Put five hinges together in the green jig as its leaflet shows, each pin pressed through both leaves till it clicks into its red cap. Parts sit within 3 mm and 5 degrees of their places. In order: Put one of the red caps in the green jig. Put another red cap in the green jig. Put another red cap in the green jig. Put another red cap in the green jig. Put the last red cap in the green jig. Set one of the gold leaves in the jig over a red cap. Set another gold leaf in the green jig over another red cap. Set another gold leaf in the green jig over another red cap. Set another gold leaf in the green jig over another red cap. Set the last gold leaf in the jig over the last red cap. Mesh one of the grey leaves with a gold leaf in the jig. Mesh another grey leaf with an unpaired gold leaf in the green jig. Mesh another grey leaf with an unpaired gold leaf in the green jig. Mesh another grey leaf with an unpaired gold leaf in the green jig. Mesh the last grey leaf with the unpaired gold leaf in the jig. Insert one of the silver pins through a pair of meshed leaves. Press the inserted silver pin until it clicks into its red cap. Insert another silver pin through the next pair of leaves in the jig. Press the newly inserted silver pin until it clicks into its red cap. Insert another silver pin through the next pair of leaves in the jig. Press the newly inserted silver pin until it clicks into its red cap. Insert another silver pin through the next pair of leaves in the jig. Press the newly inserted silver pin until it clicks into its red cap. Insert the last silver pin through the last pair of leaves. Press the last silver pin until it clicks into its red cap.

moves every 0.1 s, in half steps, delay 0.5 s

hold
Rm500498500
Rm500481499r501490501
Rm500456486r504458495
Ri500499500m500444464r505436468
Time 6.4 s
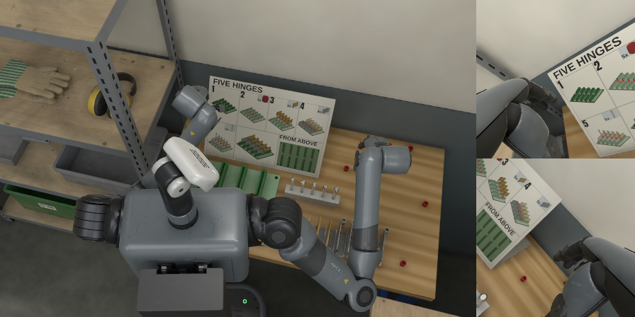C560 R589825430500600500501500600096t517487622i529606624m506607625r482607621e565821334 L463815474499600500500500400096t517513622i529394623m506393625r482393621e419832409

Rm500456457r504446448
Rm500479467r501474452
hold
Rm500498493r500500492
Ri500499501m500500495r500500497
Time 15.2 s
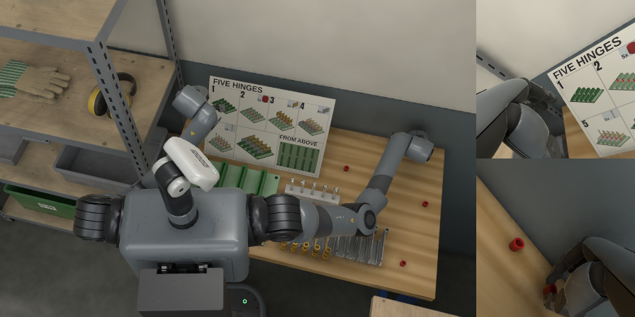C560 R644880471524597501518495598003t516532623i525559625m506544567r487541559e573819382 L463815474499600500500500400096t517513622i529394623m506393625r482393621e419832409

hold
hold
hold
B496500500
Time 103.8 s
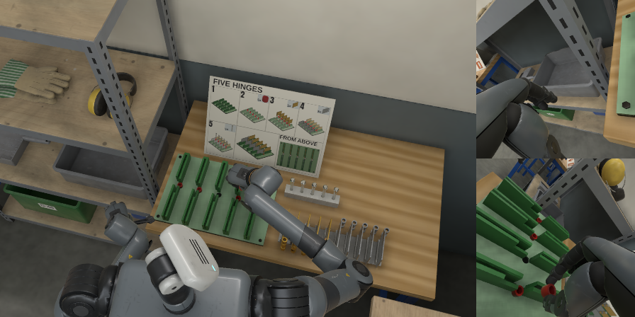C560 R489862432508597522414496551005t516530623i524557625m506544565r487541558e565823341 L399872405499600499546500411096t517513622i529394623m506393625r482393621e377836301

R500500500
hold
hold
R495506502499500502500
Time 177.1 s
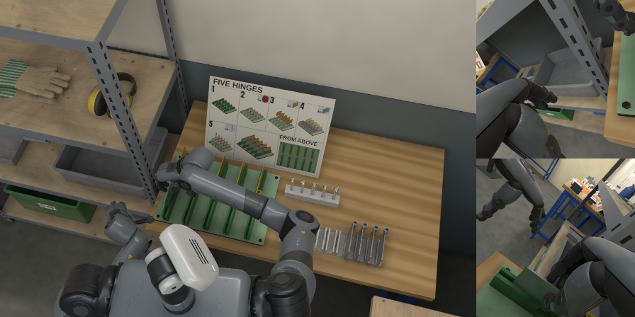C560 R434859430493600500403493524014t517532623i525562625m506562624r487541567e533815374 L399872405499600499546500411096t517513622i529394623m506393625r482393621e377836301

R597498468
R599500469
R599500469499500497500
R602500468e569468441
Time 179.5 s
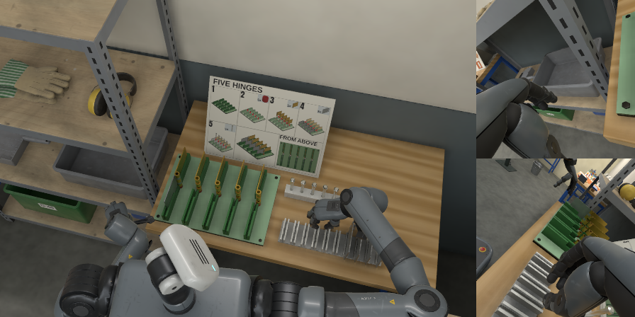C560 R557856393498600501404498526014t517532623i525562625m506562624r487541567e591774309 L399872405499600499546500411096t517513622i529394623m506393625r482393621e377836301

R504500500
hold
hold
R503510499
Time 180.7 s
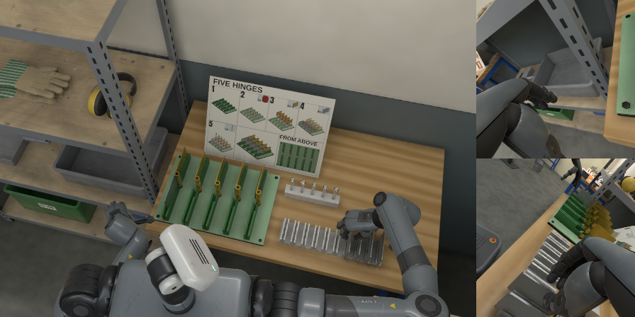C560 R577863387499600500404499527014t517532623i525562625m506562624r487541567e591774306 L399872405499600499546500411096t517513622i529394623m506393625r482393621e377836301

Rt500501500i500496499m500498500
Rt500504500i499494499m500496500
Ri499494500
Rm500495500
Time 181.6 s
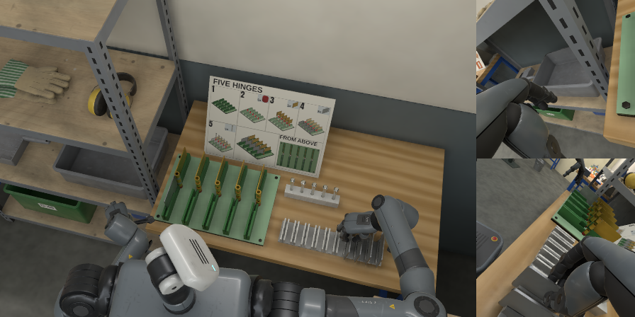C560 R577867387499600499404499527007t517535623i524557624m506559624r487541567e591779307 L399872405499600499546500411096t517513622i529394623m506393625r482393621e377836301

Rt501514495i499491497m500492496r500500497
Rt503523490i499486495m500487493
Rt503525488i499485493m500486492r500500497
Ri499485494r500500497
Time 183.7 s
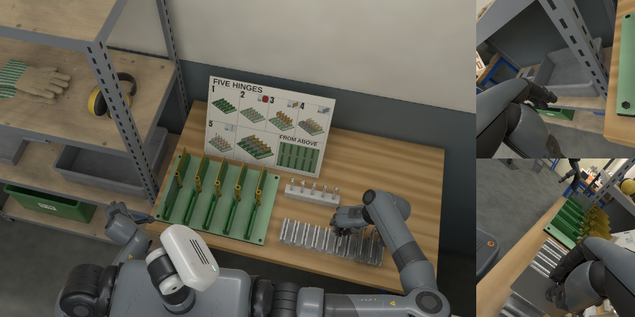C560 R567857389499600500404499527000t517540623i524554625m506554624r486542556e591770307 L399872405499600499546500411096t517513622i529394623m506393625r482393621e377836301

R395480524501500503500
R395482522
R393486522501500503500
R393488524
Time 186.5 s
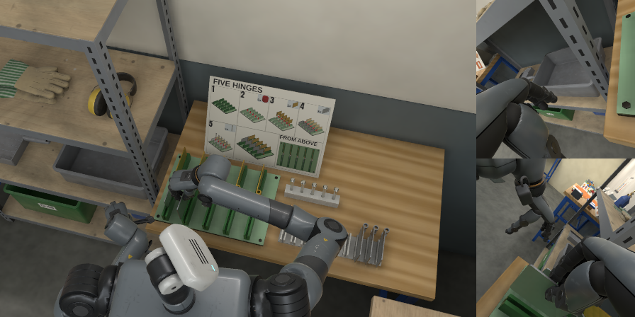C560 R447849417493600500403493523000t517540623i524554625m506553624r486542556e550814367 L399872405499600499546500411096t517513622i529394623m506393625r482393621e377836301

R501528503
R502528505
R504516512
R504504517
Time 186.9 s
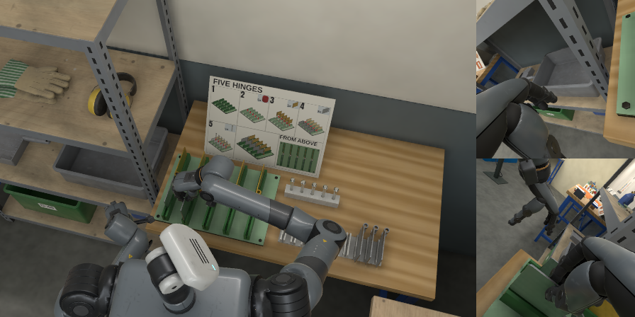C560 R448856419492600500403492521000t517540623i524554625m506553624r486542556e550815366 L399872405499600499546500411096t517513622i529394623m506393625r482393621e377836301

R507502522
R507502522
R507502522
R506500517
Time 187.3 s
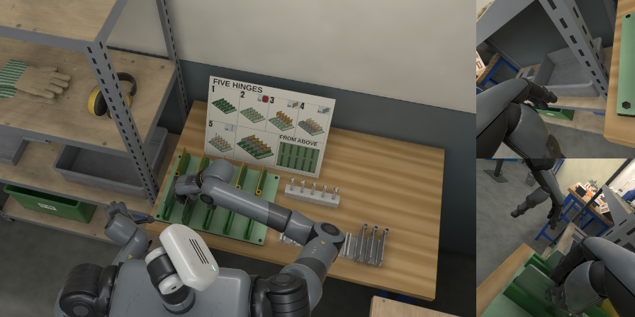C560 R448862420492600500403492521000t517540623i524554625m506553624r486542556e549817365 L399872405499600499546500411096t517513622i529394623m506393625r482393621e377836301

R505500510
hold
hold
R500502500t502519492i499488495m500492496
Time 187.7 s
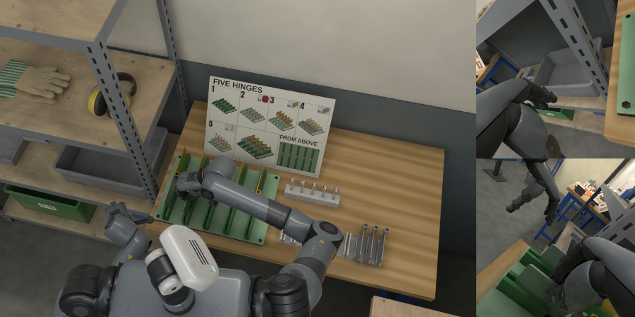C560 R449863424492600500403492521000t518540623i524554625m506553624r486542556e548816366 L399872405499600499546500411096t517513622i529394623m506393625r482393621e377836301

Rt501506498i500496499m500497499
Rt500499500i500501500m500501500
Rt500499500i500501500m500501500
Rt500499500i500502500m500502500
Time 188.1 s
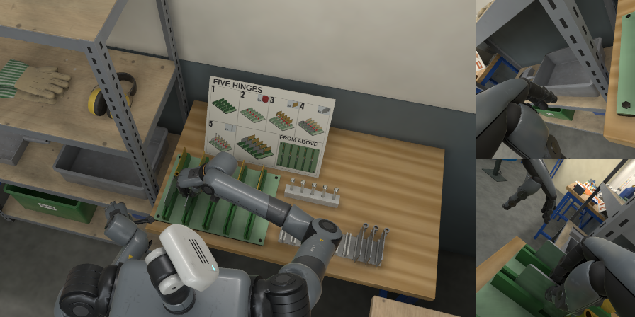C560 R450863426492600500403492521000t518540623i524554625m506553624r486542556e547816367 L399872405499600499546500411096t517513622i529394623m506393625r482393621e377836301

Rt500498500i500502500m500502500
Rt500494500i501507500m500507500r500499502
Rt500493500r500499505
Rt500496500r500499505
Rr500499505
Rr500499505
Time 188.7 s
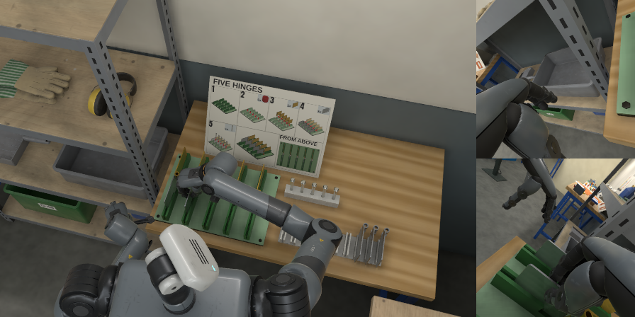C560 R450863426492600500403492521001t517538623i524556625m506555625r486542556e547816367 L399872405499600499546500411096t517513622i529394623m506393625r482393621e377836301

Rr500499505
hold
hold
R500490500
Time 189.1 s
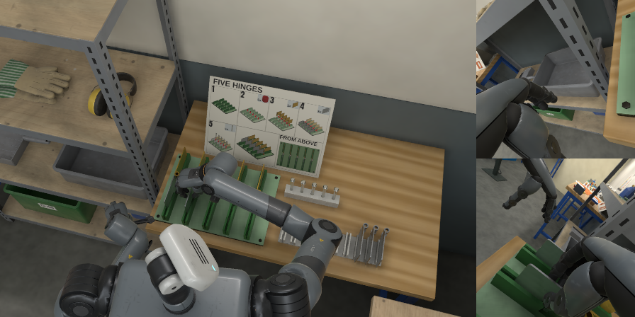C560 R450863426492600500403492521014t517532623i525562625m506561625r487541560e547816367 L399872405499600499546500411096t517513622i529394623m506393625r482393621e377836301

R500478500
R507466498
R517458494
R544464487
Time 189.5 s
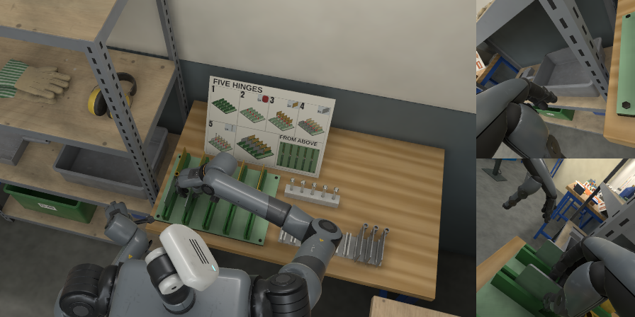C560 R450863426492600500403492521014t517532623i525563625m506562625r487540566e547816367 L399872405499600499546500411096t517513622i529394623m506393625r482393621e377836301

R570476479501500498500
R590484472499502497500
R597488468e575476449
R600494467
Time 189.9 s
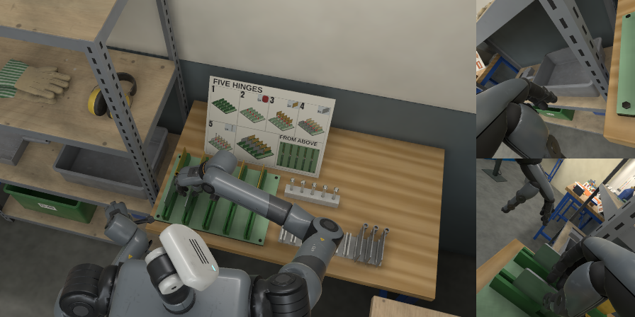C560 R450859426492600500403492521014t517532623i525563625m506562625r487540566e548814368 L399872405499600499546500411096t517513622i529394623m506393625r482393621e377836301

R600498467499500497500
R602500468
R601500470
R602502468498502499500
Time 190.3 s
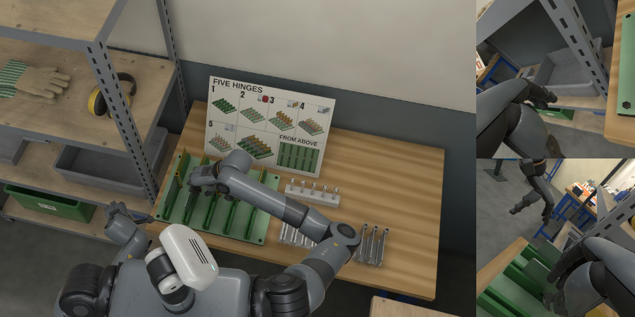C560 R464853422493600501403493522014t517532623i525563625m506562625r487540566e560812361 L399872405499600499546500411096t517513622i529394623m506393625r482393621e377836301

R601502470499502497500
R602502468
R602504468
R601506470499502497500
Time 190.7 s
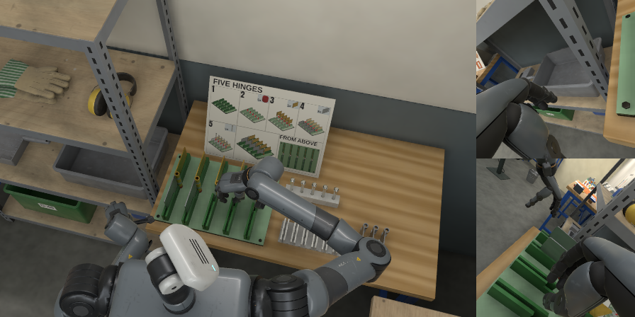C560 R486852415494600501403494523014t517532623i525563625m506562625r487540566e575805347 L399872405499600499546500411096t517513622i529394623m506393625r482393621e377836301

R601506470
R601506470
R601506470e510442457
R601508470499502497500e506442462
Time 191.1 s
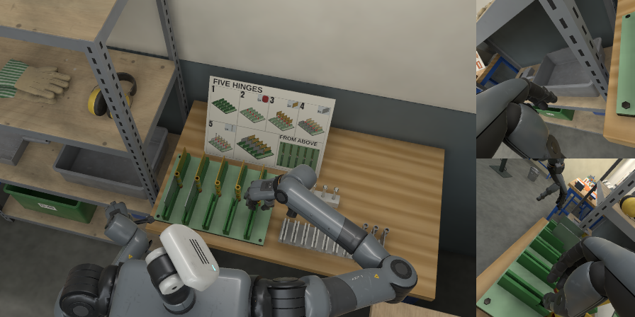C560 R506852409495600501403495524014t517532623i525563625m506562625r487540566e586796332 L399872405499600499546500411096t517513622i529394623m506393625r482393621e377836301

R601508470e501448470
R599510469
R599510469497500497500
R601508470
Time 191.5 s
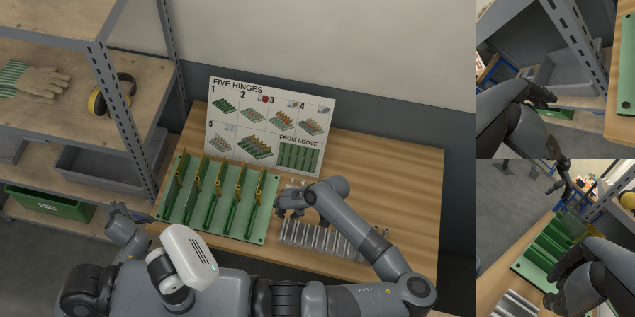C560 R531853401496600501403496525014t517532623i525563625m506562625r487540566e590784319 L399872405499600499546500411096t517513622i529394623m506393625r482393621e377836301

R599508471
R594508471499502497500
R583508474
R558504481
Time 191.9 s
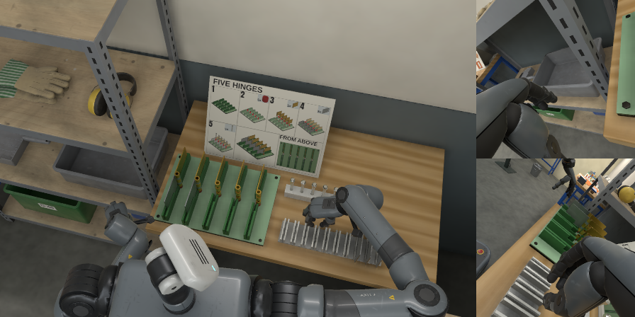C560 R554855394497600501403497526014t517532623i525563625m506562625r487540566e591772311 L399872405499600499546500411096t517513622i529394623m506393625r482393621e377836301

R535504487
R517502496
R504500500
hold
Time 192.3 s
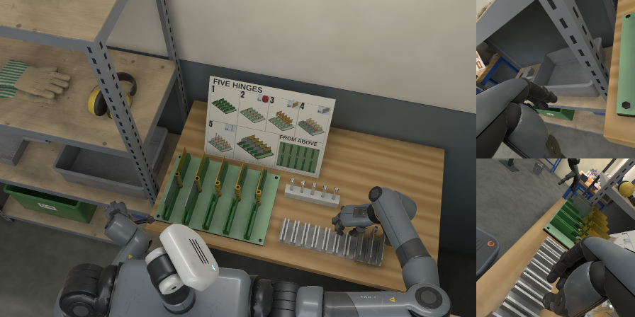C560 R575857388498600500404498527014t517532623i525563625m506562625r487540566e590767308 L399872405499600499546500411096t517513622i529394623m506393625r482393621e377836301

hold
R501510498
R503520499e500512500
R504528500e500520500
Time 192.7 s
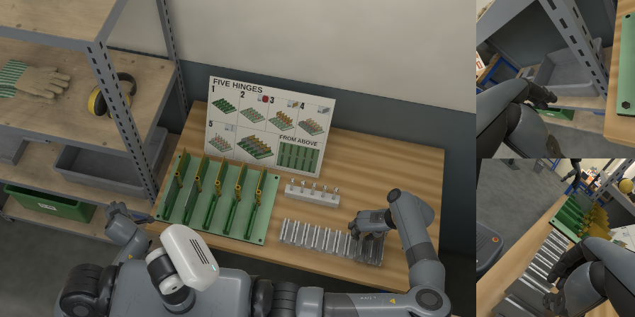C560 R585858385499600500404499527014t517532623i525563625m506562625r487540566e590768307 L399872405499600499546500411096t517513622i529394623m506393625r482393621e377836301

R504534500e501526503
R503532499e504528501
R500522500
R498512499
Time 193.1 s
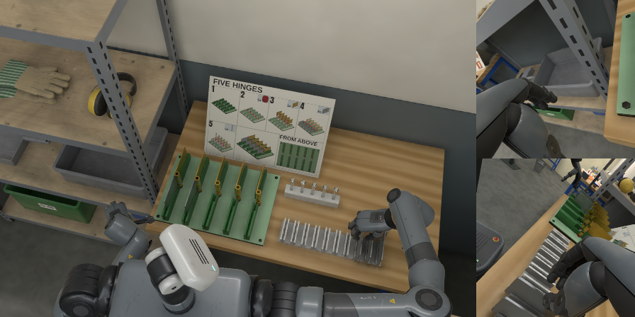C560 R585858385499600500404499527014t517532623i525563625m506562625r487540566e591769307 L399872405499600499546500411096t517513622i529394623m506393625r482393621e377836301

hold
Rt499499501
Rt499501501i500496500m500497500
Rt500504501i499494500m500495500
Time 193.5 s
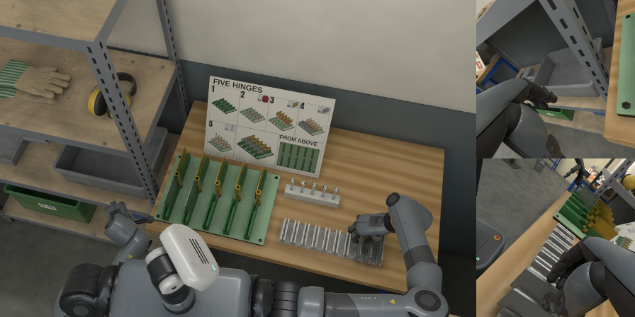C560 R585865384499600500404499527014t517532623i525563625m506562625r487540566e591774308 L399872405499600499546500411096t517513622i529394623m506393625r482393621e377836301

Rt500506500i499493500m500495500
Rt500507500i499493500m500494500
Rt500506500i499494500m500495500
Rt500506499i500496499m500494499
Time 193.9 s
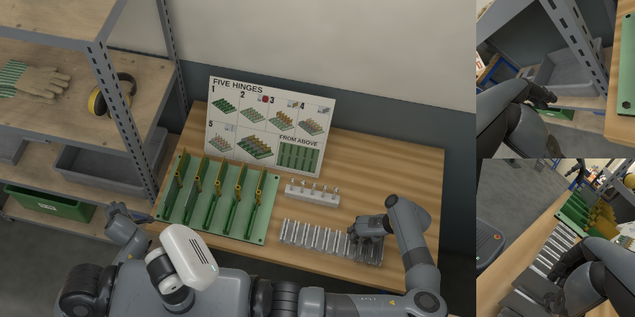C560 R585867384499600500404499527014t517532623i525563625m506562625r487540566e591775308 L399872405499600499546500411096t517513622i529394623m506393625r482393621e377836301

Rt501510496i499493497m500496497r500500499
Rt503521491i499489495m500492495r500500497
Rt504528486i499485493m500488492
Rr500500497
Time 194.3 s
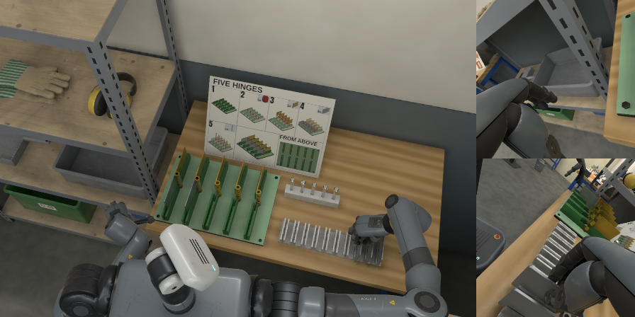C560 R585867384499600500404499527003t517537624i524556625m506557625r487540566e591775308 L399872405499600499546500411096t517513622i529394623m506393625r482393621e377836301

Ri499484493m500487493r500500497
hold
Rr500500497
hold
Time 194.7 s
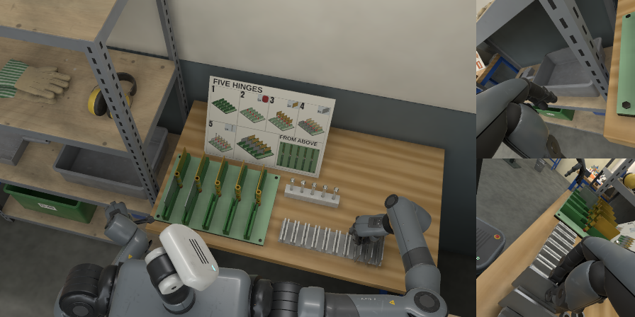C560 R585867384499600500404499527000t517539624i524554625m506554624r487540565e591775308 L399872405499600499546500411096t517513622i529394623m506393625r482393621e377836301

Rr500501497
R503496499
hold
Rt504526488r500501498
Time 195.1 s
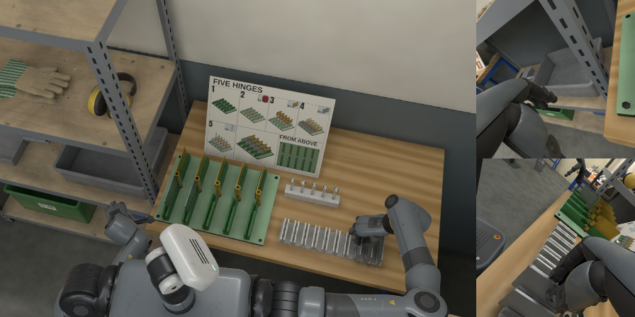C560 R585867384499600500404499527000t516540623i524554625m506554624r487540561e591776308 L399872405499600499546500411096t517513622i529394623m506393625r482393621e377836301

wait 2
R500488500
R500476500
R496464500
R484456503
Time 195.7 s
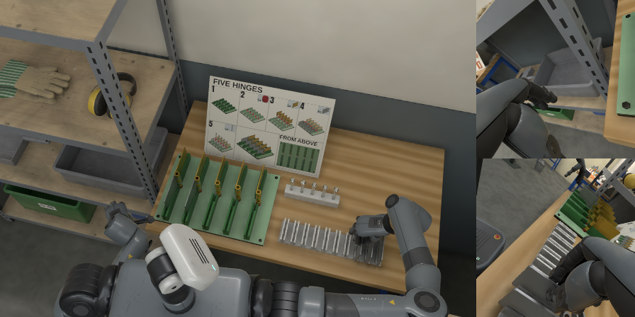C560 R585867384499600500404499527000t516541623i524554625m506554624r487542557e591775308 L399872405499600499546500411096t517513622i529394623m506393625r482393621e377836301

R456462509
R430474514
R412480518499500502500
R405480520
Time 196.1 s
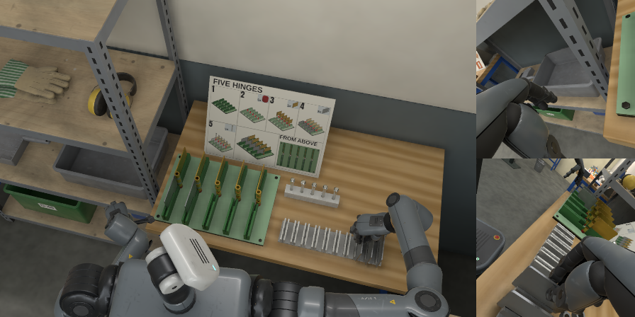C560 R586864384499600500404499527000t516540623i524554625m506554624r487542556e591773308 L399872405499600499546500411096t517513622i529394623m506393625r482393621e377836301

R402478521501498503500
R402478521
R400478520e503518516
R400478522501500503500e503528520
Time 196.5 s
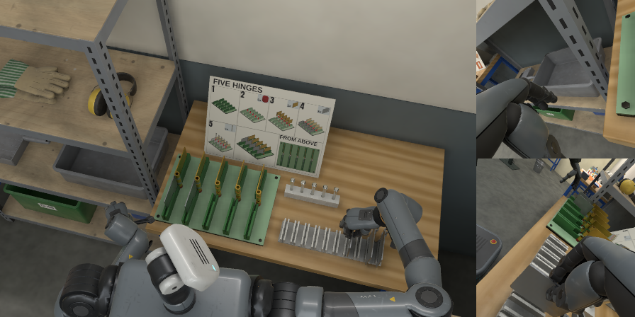C560 R577857386499600500404499527000t516540623i524554625m506554624r487542556e590766308 L399872405499600499546500411096t517513622i529394623m506393625r482393621e377836301

R402480523e503536520
R400482522501500503500e503544527
R400484522501498503500
R400488522
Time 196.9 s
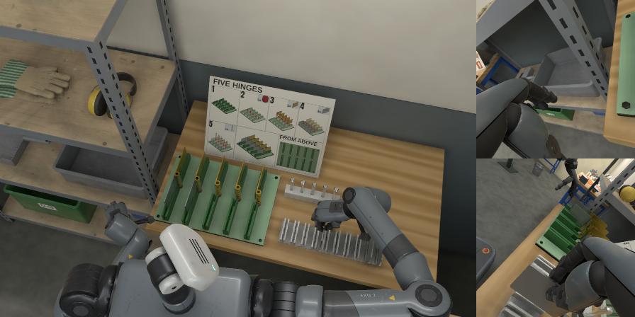C560 R553852391498600499403498526000t516540623i524554625m506554624r487542556e590766310 L399872405499600499546500411096t517513622i529394623m506393625r482393621e377836301

R400490522501500503500
R400492522
R400494522501500503500
R398496521
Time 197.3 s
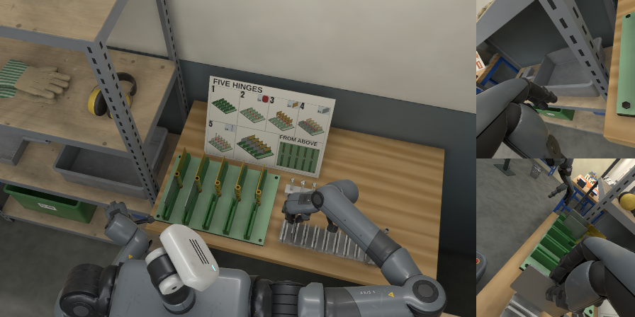C560 R531848396497600499403497525000t516540623i524554625m506554624r487542556e591774315 L399872405499600499546500411096t517513622i529394623m506393625r482393621e377836301

R400498522503498503500
R398498521
R400498522
R402498523
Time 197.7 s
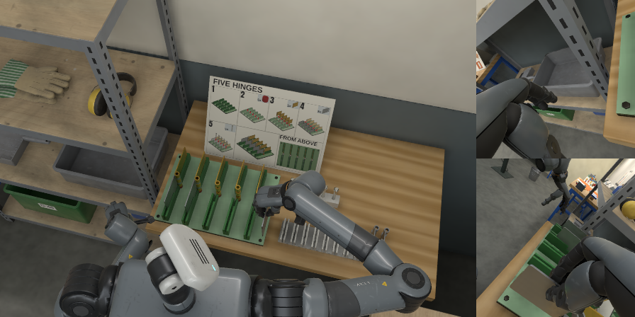C560 R508846401496600499403496525000t516540623i524554625m506554624r487542556e589788326 L399872405499600499546500411096t517513622i529394623m506393625r482393621e377836301

R409500521501500503500
R419500516
R440500512
R465498508
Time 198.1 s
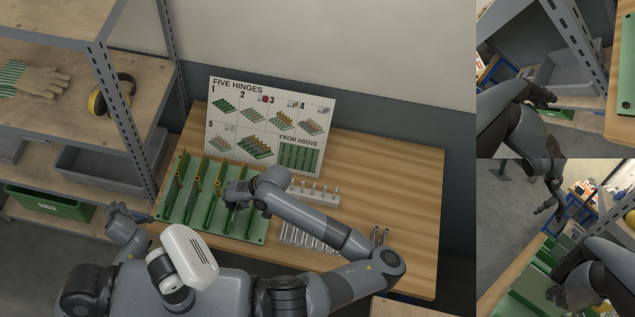C560 R488846405494600500403494523000t516540623i524554625m506554624r487542556e580801341 L399872405499600499546500411096t517513622i529394623m506393625r482393621e377836301

R486498503
hold
hold
Rt505526488i499483493r500501500
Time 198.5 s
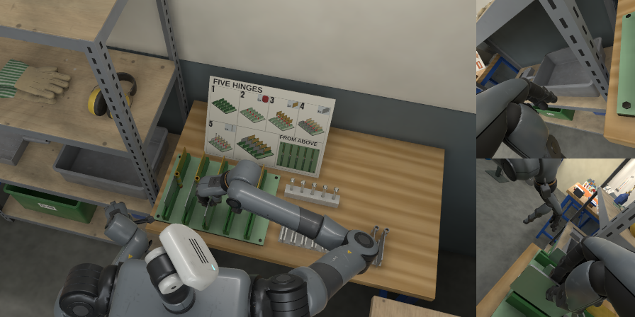C560 R466846410493600500403494523000t516541623i524554625m506554624r487542556e568809355 L399872405499600499546500411096t517513622i529394623m506393625r482393621e377836301

hold
hold
R500500500
hold
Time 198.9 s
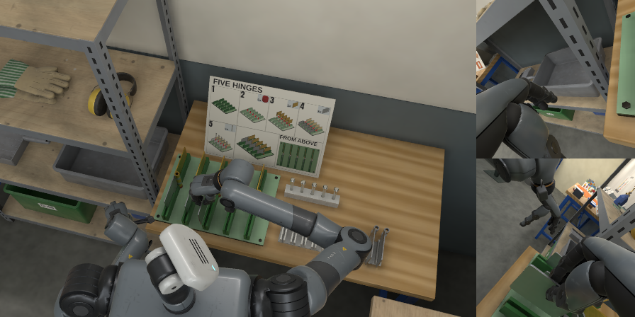C560 R463846411493600500403493523000t516540623i524554625m506554624r487542556e564810358 L399872405499600499546500411096t517513622i529394623m506393625r482393621e377836301

hold
hold
R502510505
R505520510
R508530514
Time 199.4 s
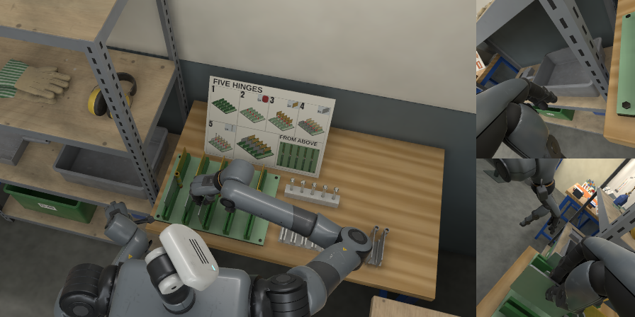C560 R463846411493600500403493523000t517540623i524554625m506554624r486543556e564810358 L399872405499600499546500411096t517513622i529394623m506393625r482393621e377836301

R509536516
R508534512500502500500
R503526503
R500524500500500500500
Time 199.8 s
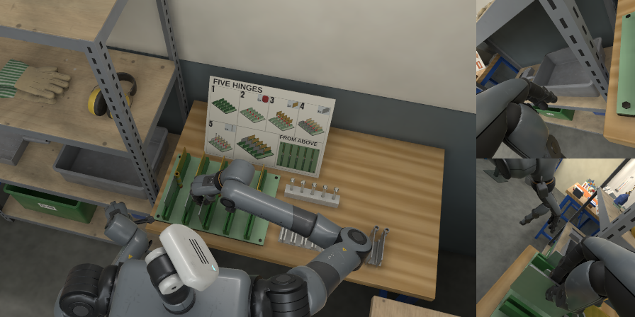C560 R463848412493600500403493523000t517540623i524554625m506554624r486543556e564810358 L399872405499600499546500411096t517513622i529394623m506393625r482393621e377836301

R500526500
R501528503
R502526507
R504516512
